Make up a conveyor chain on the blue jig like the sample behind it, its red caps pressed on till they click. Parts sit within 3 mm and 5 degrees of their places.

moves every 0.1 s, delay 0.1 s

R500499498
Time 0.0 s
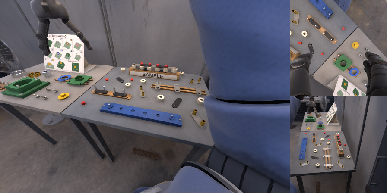C540 R408533382501600500410501456153t500408677i515590678m485590678e514445335

B500502497
R499499499 B501509488
B502518475
B502527463
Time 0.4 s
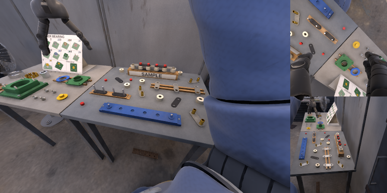C540 R408533382500600500410500456153t500408677i515590678m485590678e513445335

B503534453
B505541443
B506546437
B506552429
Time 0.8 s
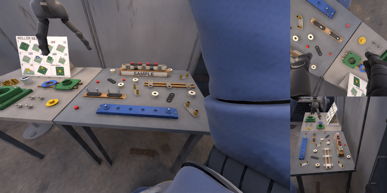C540 R408533382501600500410501456153t500408677i515590678m485590678e513445336

B506554426
B507555424
B507554425
B507554426
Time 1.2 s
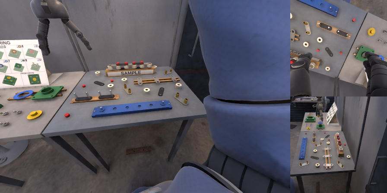C540 R408533382500600500410500456153t500408677i515590678m485590678e513445337

B506550431
B505545437
B504539446
B504533455
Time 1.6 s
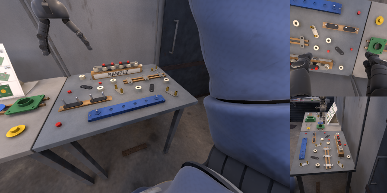C540 R408534382500600500410500456153t500408677i515590678m485590678e514445337

B503524468
B501516479
B500507490
hold
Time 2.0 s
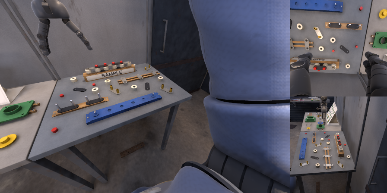C540 R408534382501600500410501456153t500408677i515590678m485590678e514445336

hold
hold
hold
hold
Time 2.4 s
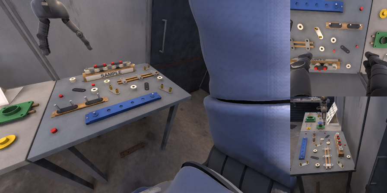C540 R408534382500600500410500456153t500408677i515590678m485590678e514445335

hold
hold
hold
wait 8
R498501492500497500500t500507500i500493500m500493500
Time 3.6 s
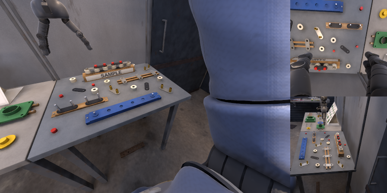C540 R408534382501600500410501456153t500408677i515590678m485590678e514445335

R497504485500493500500t500512500i500488500m500488500
R497505481500490500500t500511500i500489500m500489500
R497505480500488500500t500509499i500490499m500490499
R496506479500486500500t500507499i500489499m500489499
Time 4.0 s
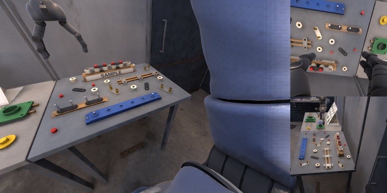C540 R407536376501600500416501446136t500420677i515578679m485578679e515444335

R496507479500485500500t500506500i500489500m500489500
R496507479500484500500t500506500i500488500m500488500
R496507479500482500500t500507500i500487500m500487500
R496508480500482500500t500508500i500488500m500488500e501498497
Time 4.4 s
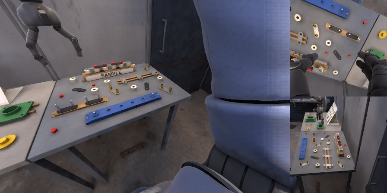C540 R406539368501600500431501427115t500427677i515565678m485565678e516443334

R496509480500481501500t500508500i500488500m500488500e501498497
R496510480500480501500t500508500i500488500m500488500e501499498
R496511481500479500500t500509500i500488496m500488496e499499499
R496512482500479500500t500509500i500488491m500488491e498500499
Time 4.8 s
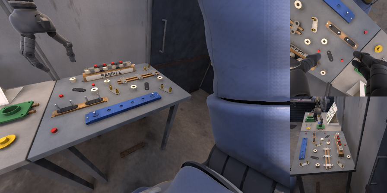C540 R404544360500600501456501410091t500437677i515551678m485551678e517442332

R496513482500479500500t500510500i500487485m500487485e498500499
R497513483499480500500t500510500i500488486m500488486e498500499
R497513483499480500500t500510496i500489490m500489490
R497515485500480501500t500512490i500491496m500491496
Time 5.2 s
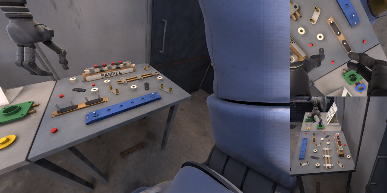C540 R403550353501600500486500401063t500449677i515534663m485534663e516441330

R497516486500481501500t500512486i500498499m500498499
R497516487500481500500t500513486i500496500m500496500
R497516487500482500500t500510491
R498517488500484500500t500508495
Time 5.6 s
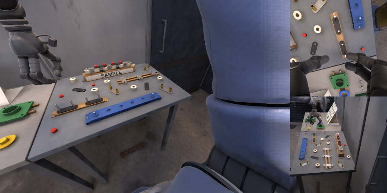C540 R402558347501600500516500401041t500464662i515528660m485528660e514441329

R499519489500484500500t500506499
R498519491500486501500t500496503i500498499m500498499e494504502
R498520492500487501500t500504498i500493497m500493497
R499519493500490500500t500502499i500500499m500500499
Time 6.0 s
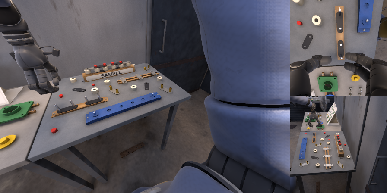C540 R401566343500600500538500408035t500468660i515526660m485526660e512442330

R499520495500494500500i500501500m500501500
R499520496500497500500
R499520496i500502501m500502501
R499518497
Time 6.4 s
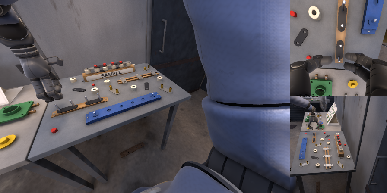C540 R401576341500600500546500411031t500472658i515525659m485525659e509444332

R499514498
R500507499e496503502
hold
R500499498
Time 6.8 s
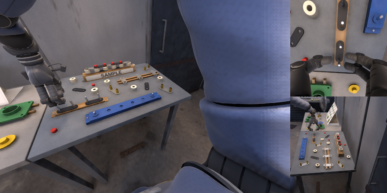C540 R401581341500600500546500411031t500472658i515526660m485526660e507447334

hold
R499499499
hold
R499498498
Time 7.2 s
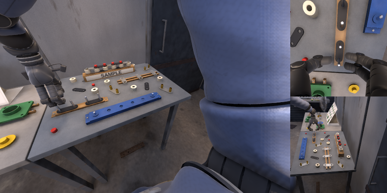C540 R401581341500600500546500411031t500472658i515526660m485526660e507447334

R498498498
hold
hold
hold
R500505498
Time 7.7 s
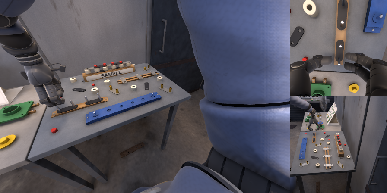C540 R400581341500600500546500411031t500472658i515526660m485526660e507447334

R501511498
R501519498
R500525498
R500525497
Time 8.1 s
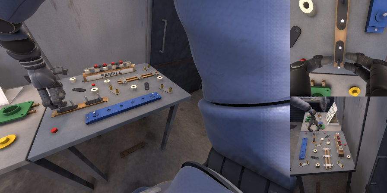C540 R401586340500600500546500411031t500472658i515526660m485526660e505449336

R501521497e491509508
R500514498e494506505
R500508498e496505504
R500504499e497504503
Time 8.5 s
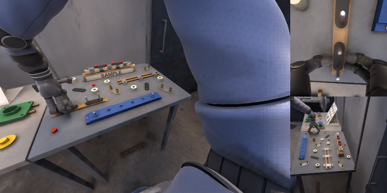C540 R401595340500600500546500411031t500472658i515526660m485526660e502453339

hold
hold
hold
Rt500506500i500495500m500495500
hold
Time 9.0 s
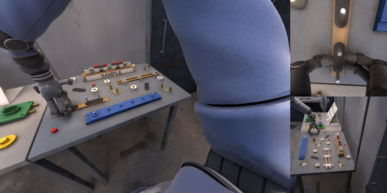C540 R401597340500600500546500411031t500472658i515526660m485526660e501453340

hold
Rt500498500i500499500m500499500
Rt500501498i500498499m500498499
Rt500504497i500496498m500496498
Rt500507496i500494497m500494497
Rt500507497
Rt500508497i500493498m500493498
R500497499
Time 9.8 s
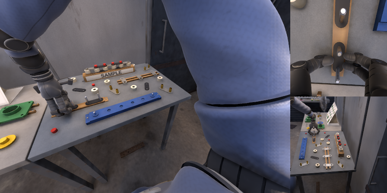C540 R401596340500600500546500411025t500475658i515522660m485522660e501453340

R500492499i500493497m500493497
R499485498
R502475498
R506466498e516486490
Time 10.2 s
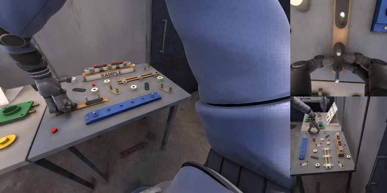C540 R401592340500600500546500411024t500475659i515522660m485522660e503452339

R517467498e525483491
R534475497e536484497
R546486497e543487502
R550494497e544491504
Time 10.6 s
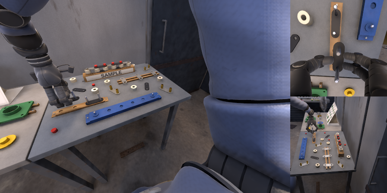C540 R412581339500600500546500411024t500475659i515522660m485522660e515445336

R552500497e544493506
R551503496e543497509
R551507496e545508523
R551510497e544512524
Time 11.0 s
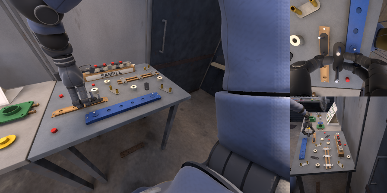C540 R435581338499600500546501411024t500475659i515522660m485522660e534441338

R547512498e538508515
R543513496e533505508
R532512496e524508512
R521511498e516516521
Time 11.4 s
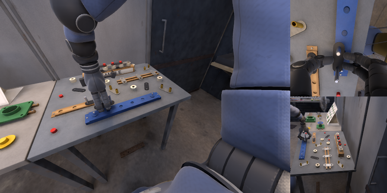C540 R454587337499600500546500411024t500475659i515522660m485522660e552445345

R510508500e508517520
Re503509511
hold
hold
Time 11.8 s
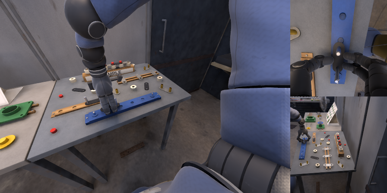C540 R459590337500600500546500411024t500475659i515522660m485522660e557450352

hold
R505500500501501500500
R510501502502501501500
R512502502502500501500
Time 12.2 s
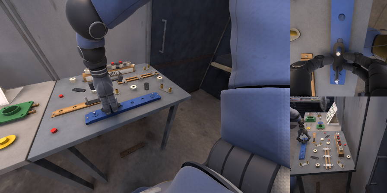C540 R460590338500600501545501411024t500475659i515522660m485522660e557450352

R509504501502500501500
R504506500
R501506499t500509495i500494498m500494498
hold
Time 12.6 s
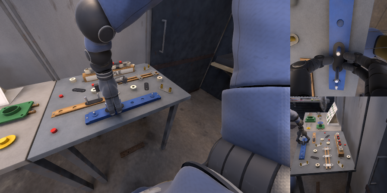C540 R463593339498600503545503411024t500475659i515522660m485522660e561451353

hold
R500500498
hold
Rt500507496i500496498m500496498
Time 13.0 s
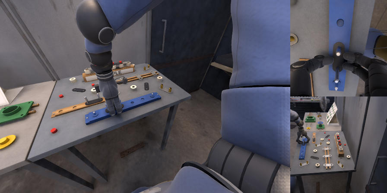C540 R463593339498600503545503411024t500475659i515522660m485522660e560452353

Rt500502499i500498500m500498500
Rt500499500i500501500m500501500
Rt500498500i500503500m500503500
Rt500496500i500504500m500504500
Rt500497500i500504500m500504500
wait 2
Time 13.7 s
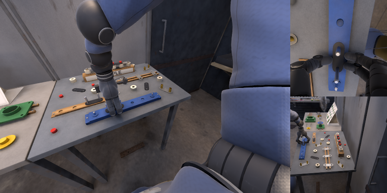C540 R463594339498600503545503411032t500472659i515525660m485526660e560452353

R499498499
R499491499e504496495
R499482499e509493490
R498470499e513490486
R493463502t500501500e512489485
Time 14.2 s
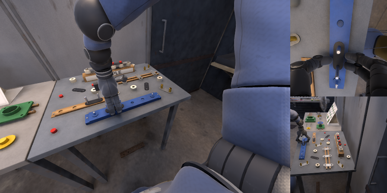C540 R463590339498600503545503411032t500472659i515526660m485526660e562450351

R478468509e494492491
R463481516499500499500e473497498
R454494521e459502505
R451503522499500499500e454506509
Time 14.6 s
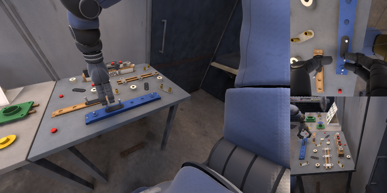C540 R454578343499600502545502411031t500472659i515526660m485526660e559446346

R455508520e456509510
R461509517500500500500e462510509
R471506512e472509507
R480504508e481507505
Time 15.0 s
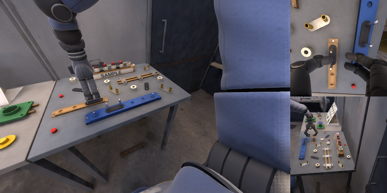C540 R435580352500600500545500411031t500473659i515526660m485526660e540449349

R490501504e492504503
Re498502502
hold
hold
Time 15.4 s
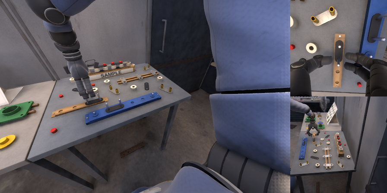C540 R430581355500600500545500411031t500473659i515526660m485526660e535450350

hold
hold
R500508498
R500518498499499500500
R499527499
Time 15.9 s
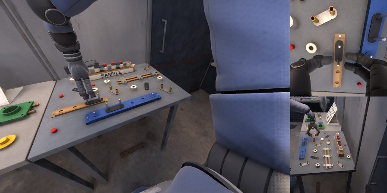C540 R430583354500600501545501411031t500473659i515526660m485526660e534451351

R499530499e489514513
R500524498
R500514498
R500505499
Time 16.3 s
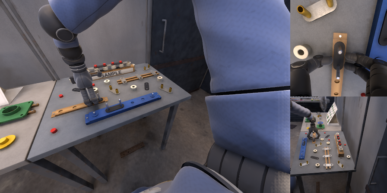C540 R430595354500600499546499411031t500473659i515526660m485526660e530456356

R500501499
hold
hold
Rt500505500i500495500m500495500
hold
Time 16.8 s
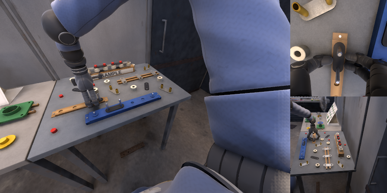C540 R430597354500600500546500411031t500473659i515526660m485526660e530457357

Ri500495500m500495500
Rt500499500i500499500m500499500
Rt500502498i500498499m500498499
hold
R500498499t500503498i500497499m500497499
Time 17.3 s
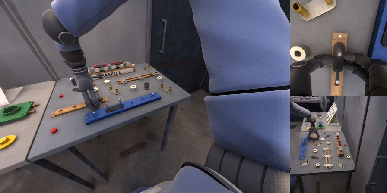C540 R430597354500600500546500411025t500475659i515523660m485522660e530457357

R500497499
R499491499
R499482499t500504499i500497499m500497499
R504473498t500505498i500496498m500496498
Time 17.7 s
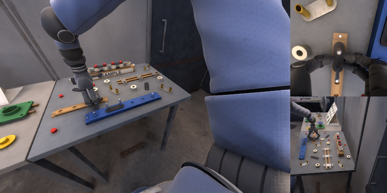C540 R430594354500600500546500411023t500476658i515522660m485521660e531457356

R512467497i500497499m500497499e519485487
R524468497t500503499i500497499m500497499e530484486
R538474497t500502501i500497501m500497501e542487490
R549481496t500502502i500497502m500497502e551491493
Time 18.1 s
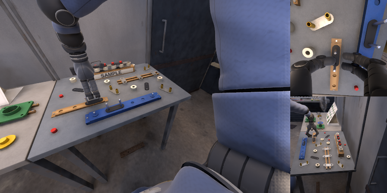C540 R438581354500600500546500411015t500481657i515518659m485518659e540450351

R552486496t500503501i500497501m500497501e553497496
R534492497t500504501i500496501m500496501e534502500
R512497498t500504500i500495500m500495500e511503502
Rt500504500i500495500m500495500
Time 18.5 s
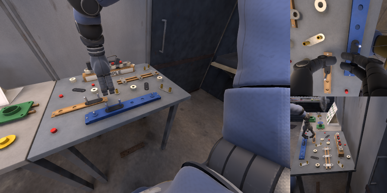C540 R455576353499600500546500411008t500484658i515514660m485514660e560448349

Rt500504500i500495500m500495500
Rt500504500i500495500m500495500
Rt500501500i500499500m500499500
R496499499500501500500t500490500i500512500m500512500
